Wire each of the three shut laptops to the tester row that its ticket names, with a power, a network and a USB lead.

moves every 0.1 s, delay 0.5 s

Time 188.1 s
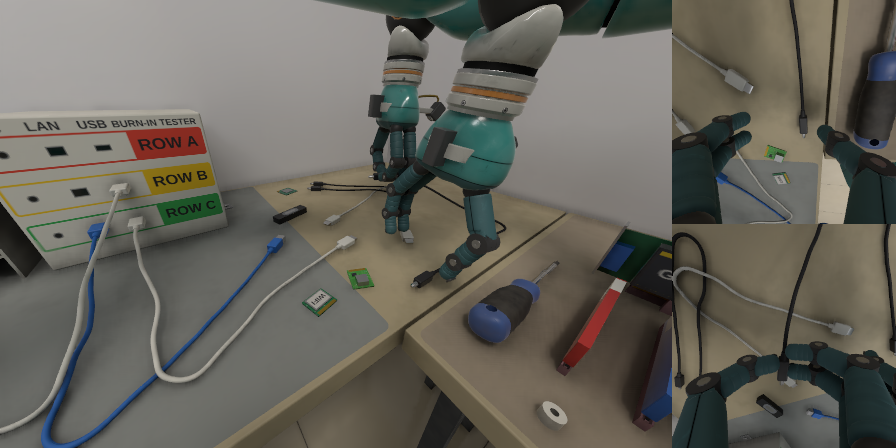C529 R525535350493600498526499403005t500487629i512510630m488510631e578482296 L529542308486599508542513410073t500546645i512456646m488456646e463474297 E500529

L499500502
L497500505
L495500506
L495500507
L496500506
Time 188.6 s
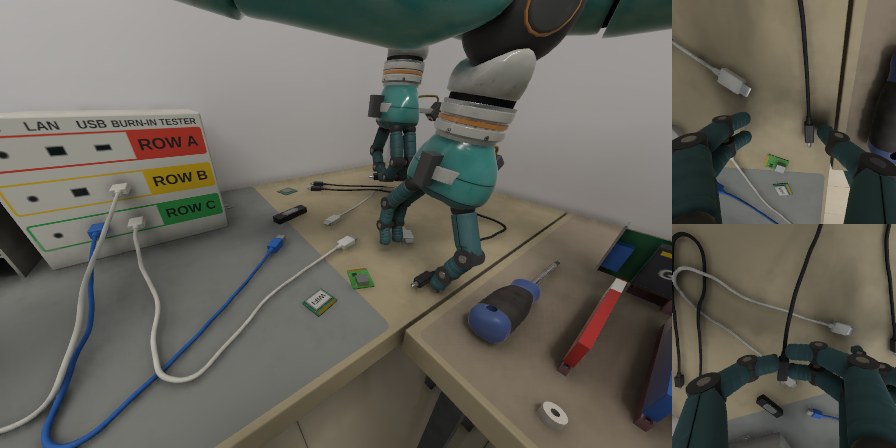C529 R525535350493600498526499403005t500487629i512509630m488510631e578482296 L528547309486599508542513410073t500546645i512456646m488456646e463476296 E500529

L497500506
L498500504
L499500501
L501500498
L502500496
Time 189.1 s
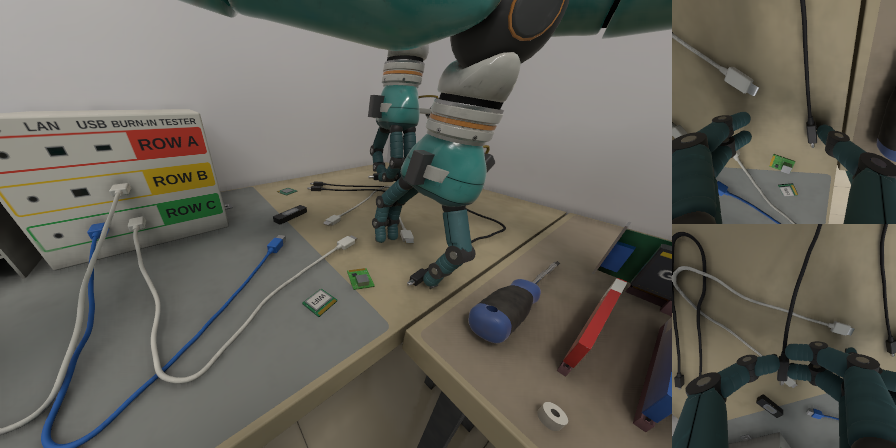C529 R525535350493600498526499403005t500487629i512509630m488510631e578482296 L527547311486599508542513410073t500546645i512456646m488456646e461476297 E500529

L502500497
hold
hold
L503500496494500496500t500496496i500505494m500505494
L506501492489500493500t500491491i500512484m500512484
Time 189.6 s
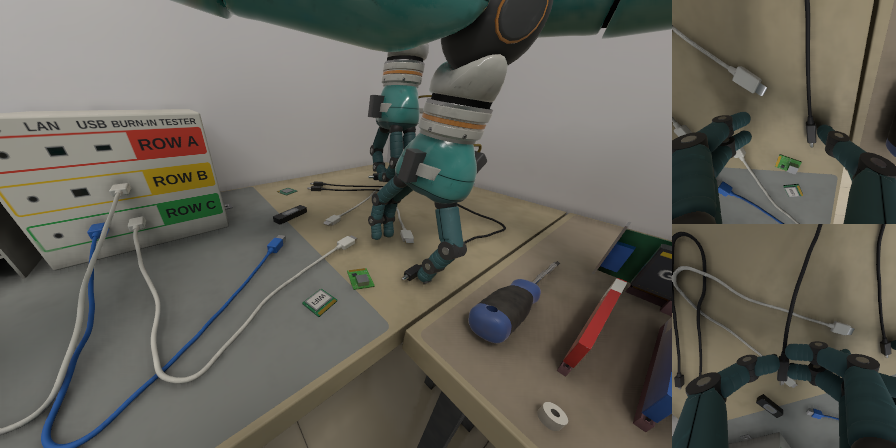C529 R525535350494600498526499403005t500487629i512509630m488510631e578482296 L526547312486599508542513410073t500546645i512456646m488456646e461476297 E500529

L506501490492500495500t500488486i500512485m500512485
L506501490497500498500t500489488i500510490m500510490
L506500492t500492492i500510497m500510497
L504501494i500510499m500510499
L502500497t500497499i500506500m500506500
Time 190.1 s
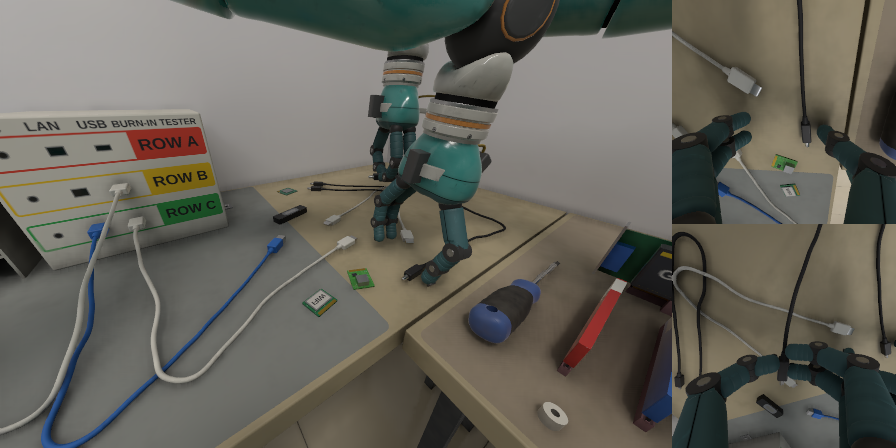C529 R525535350493600498526499403005t500487629i512509630m488510631e578482296 L527547311488599505542510410071t500545645i512457646m488457645e460477297 E500529

Lt500496500i500506500m500505500
Lt500493500i500504500m500504500
hold
hold
Lt500497500
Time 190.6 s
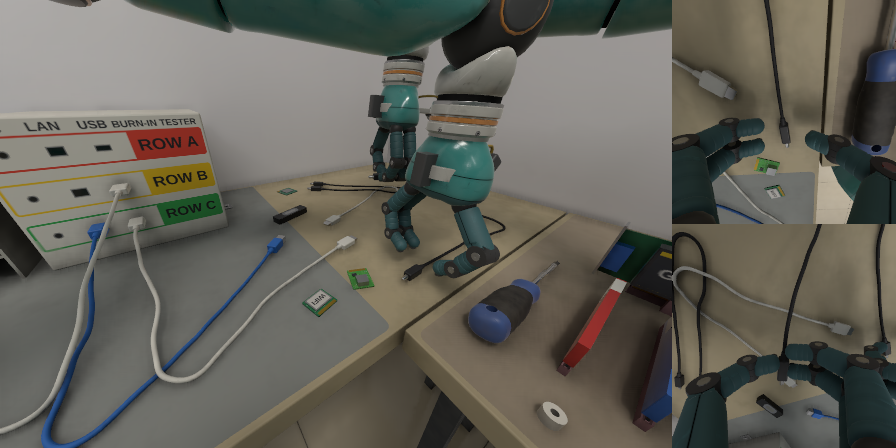C529 R525535350493600498526499403005t500487629i512509630m488510631e578482296 L530547306493600498542501409037t500529630i512475631m488475631e460479297 E500529

Lt500501499i500502499m500502499
Lt500497498i500504498m500504498
L500501500t500500499i500501500m500501500
L499505500500499500500t500498501i500499501m500499501
L499509501500498500500i500498501
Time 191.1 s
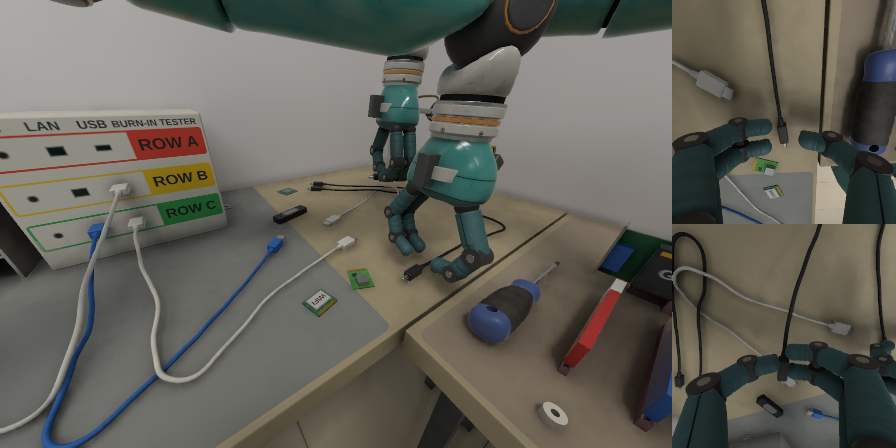C529 R525535350493600498526499403005t500487629i512509630m488510631e578482296 L530547306493600498542501409024t500522629i512481631m488481631e461479297 E500529

L499510501500498500500
L499510500m500499500
L499509500500499500500
L500508500
L500505500
hold
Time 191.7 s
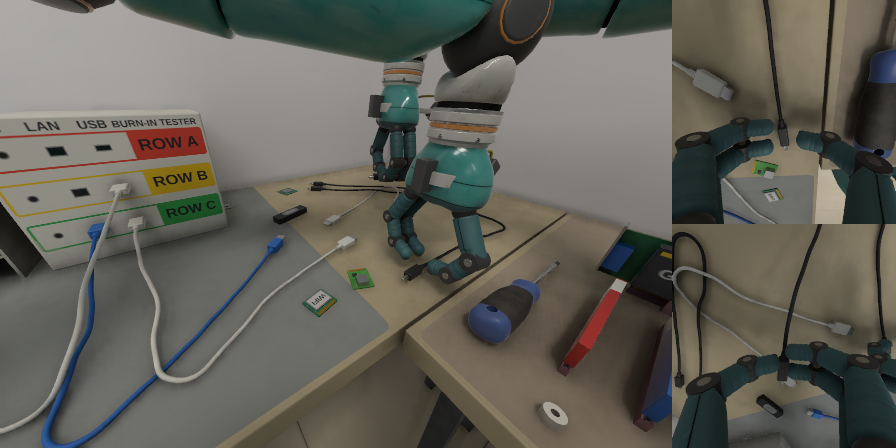C529 R525535350493600498526499403005t500487629i512509630m488510631e578482296 L530549306493600498544501410021t500520629i512482631m488482631e460480296 E500529

L500503500i500499501
hold
Lt500496501i500503501m500504500
Li500504501m500505500
Lm500505500
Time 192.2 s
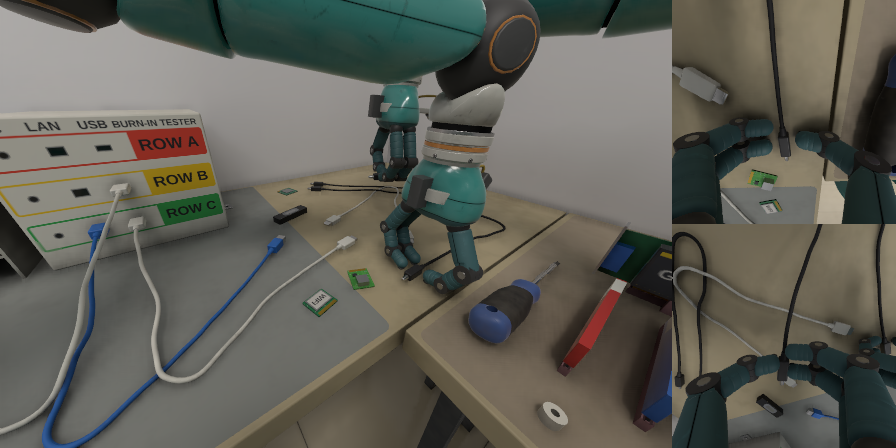C529 R525535350494600498526499403005t500487629i512509630m488510631e578482296 L529553306493600498545501411021t500520629i512482630m488481631e461482296 E500529

Lt500497500i500504501m500505500
Li500504501m500505500
Lt500497500i500504501m500505500
Lt500497501i500504501m500505500
Lt500499501i500504501m500505500
Lt500502501i500504501m500500499
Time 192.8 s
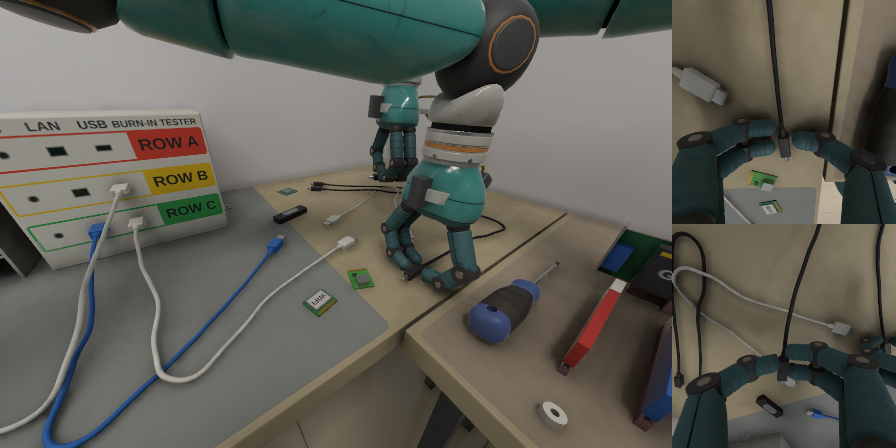C529 R525535350494600498526499403005t500487629i512509630m488510631e578482296 L530553306493600498545501411014t500516629i512485630m488485631e460482296 E500529

Lt500497499i500502500m500504498
Lt500493496i500504498m500506496
Lt500490494i500506496m500509495
hold
Lt500491495i500506497
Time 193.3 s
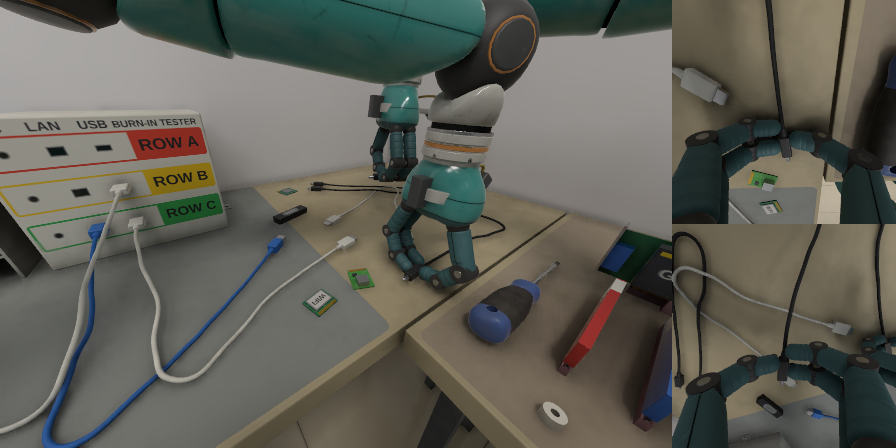C529 R525535350494600498526499403005t500487629i512509630m488510631e578482296 L530553307493600498545501411007t500513629i512489630m488490631e461482296 E500529

hold
hold
L500496499
R500499501 L500488500
R501495502 L500481501500501500500
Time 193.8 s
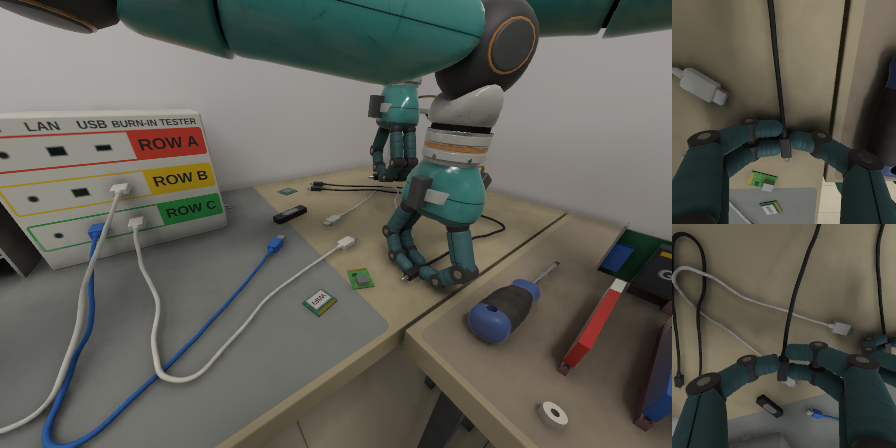C529 R525535350494600498526499403005t500487629i512509630m488510631e578482296 L529553307493600498545501411005t500513628i512491629m488491631e461482296 E500529

R503489502500501500500 L499476502500502500500e497484503
R508478505500503500500 L497469504499505500500e496479504
R512467508500504500500 L496462506499507500500e495477503
R514460510500506500500 L494458506500510500500e493476502
R513462509500508500500 L493458506500512500500e493476502
R512466507499510500500 L491458506500515500500e492476502
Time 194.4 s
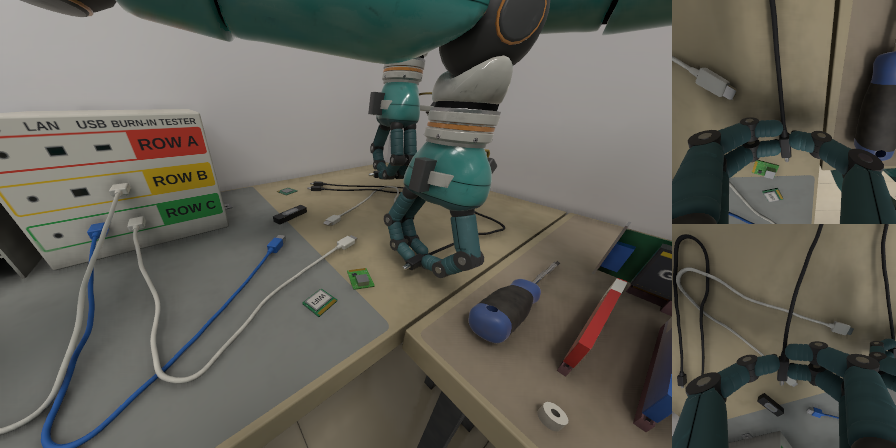C529 R525533351494600498526499403005t500487629i512509630m488510631e578481296 L529548307493600498544501410005t500513629i512491629m488491631e460480296 E500529

R512468507499512500500 L490457506500518500500
R511467507500514500500 L489455506500520500500
R510471504500515499500 L487458505499520501500
R508475498500517499500e506485497 L484463504499523501500
R505480491500519500500e513489496 L481469503500526500500
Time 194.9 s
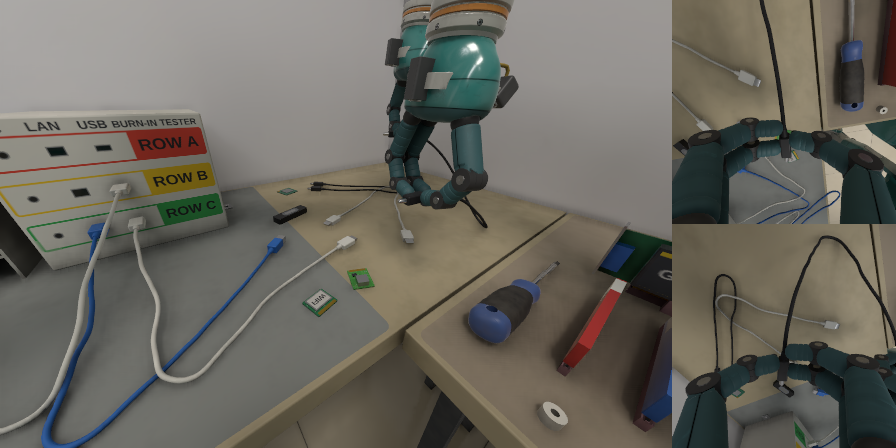C529 R531516355493600498515499401005t500487629i512509630m488510631e579472297 L526527310493600498528500404005t500513629i512491629m488491631e457468298 E500529

R503484484500522500500e519492494 L478475502500529500500
R501488479500524500500e522491493 L476480501500530500500
R500488477500526500500e521491492 L475481501500531500500e474485497
R499490476500526500500e518493492 L474482500500532500500e473481495
R497492474500526500500e516490492 L474486501500532500500e473487495
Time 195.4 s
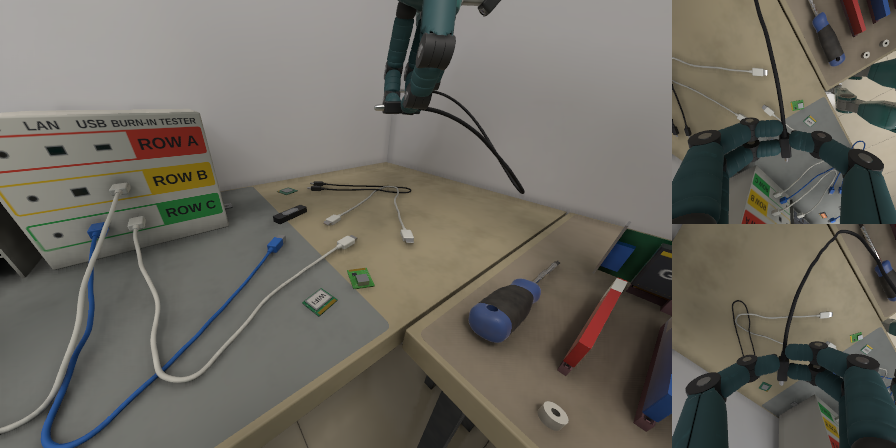C529 R536500356493600500486499401005t500487629i512509630m488510631e580463296 L519505312493600501489500401005t500513629i512491629m488491631e451456298 E500529

R494496473499525500500e514489493 L474492502499532501500
R489500472499525500500e510494495 L474498503499531501500
R486502470499525500500e506498497 L474501503500532500500
R485501470500525500500 L474503503500532500500
R484503469500525500500 L474504503500532500500
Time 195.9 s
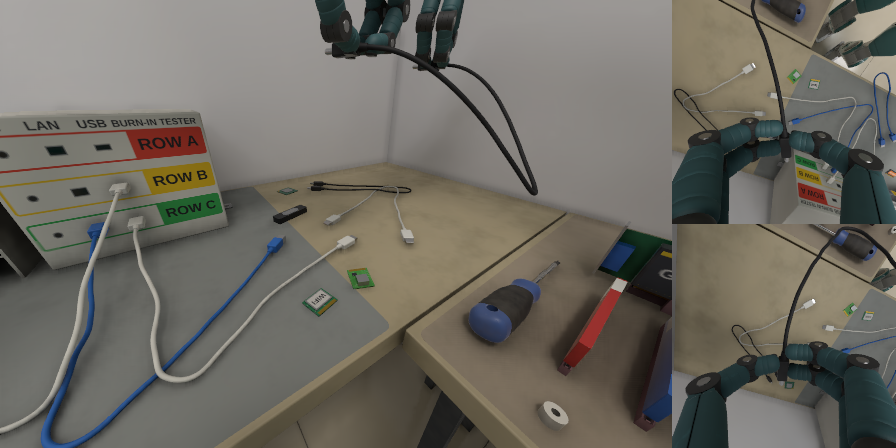C529 R536493344494600504444500417005t500487629i512509630m488510631e590459293 L506494313495600506437501423005t500513629i512491629m488491631e437449297 E500529

R484503469499525500500 L474504504499532501500
R485503471499524501500 L475503504500530501500
R488502476500520500500 L479503503500525500500
R491502483500515500500 L486502502500518500500
R495501491 L493501501500510500500
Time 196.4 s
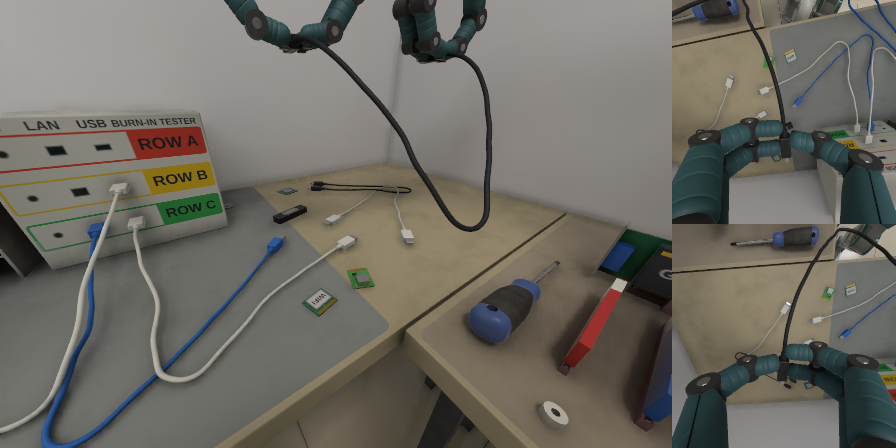C529 R530494329496600506413500451005t500487629i512509630m488510631e596455290 L492493315498600507404501471005t500513629i512491629m488491631e423450295 E500529

hold
R501500500499500500500
hold
R500500500 B500500501
B499502507
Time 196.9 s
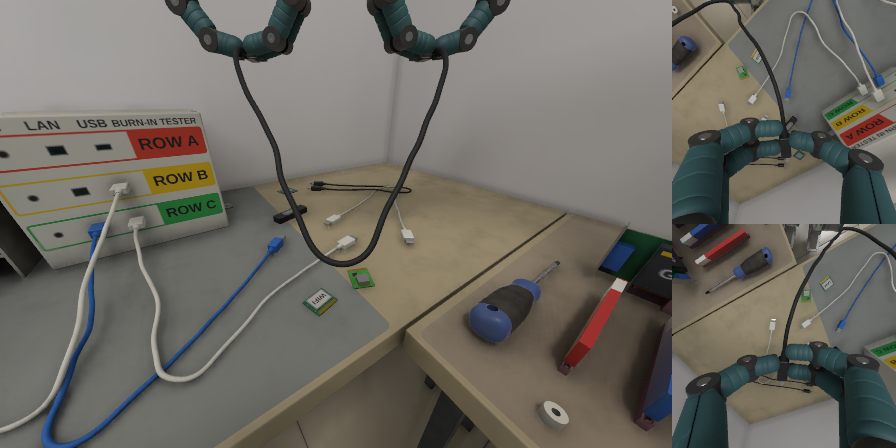C529 R524495316498600507401499484005t500487629i512509630m488510631e595454290 L481495316501600507401500515005t500513629i512491629m488491631e411454291 E500529

B497505519
B495508533
B494510546
B492513557
B490515566
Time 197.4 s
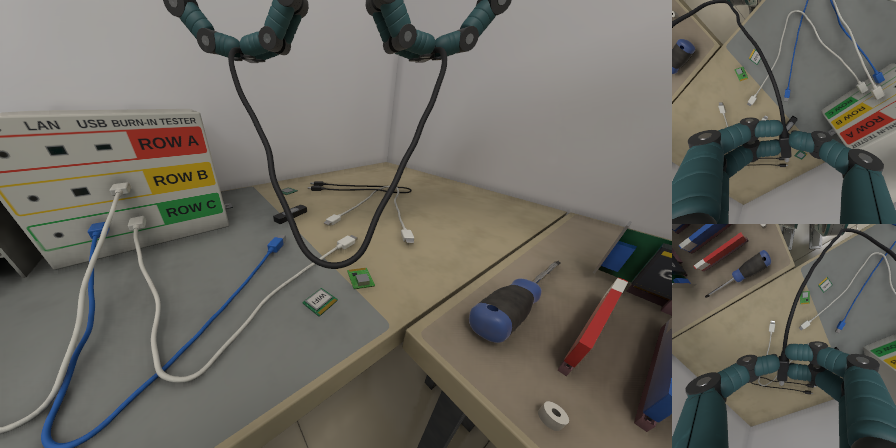C529 R524495316498600507401499484005t500487629i512509630m488510631e594455290 L481495316502600507401500516005t500513629i512491629m488491631e411454291 E500529

B489516572
B489517575
B489517575
B489517573
B490515569
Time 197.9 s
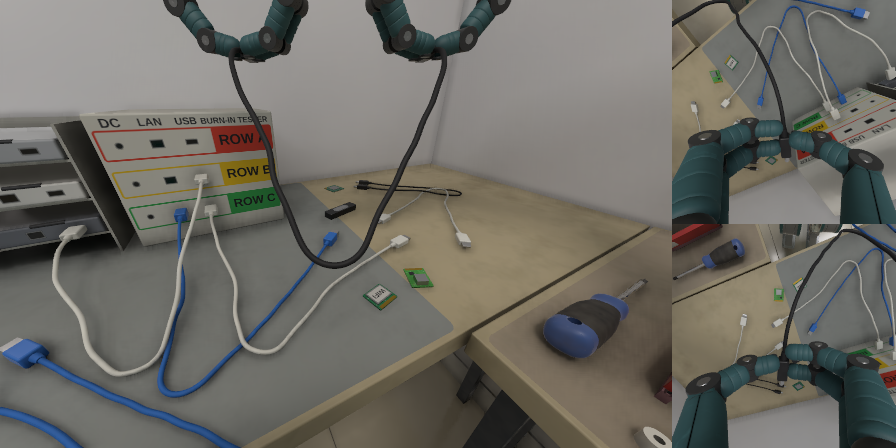C529 R524495316498600506401499484005t500487629i512509630m488510631e597455288 L481495316501600507401500516005t500513629i512491629m488491631e413454294 E500529

B491514562
B492512552
B494509540
B496506528
B498503513
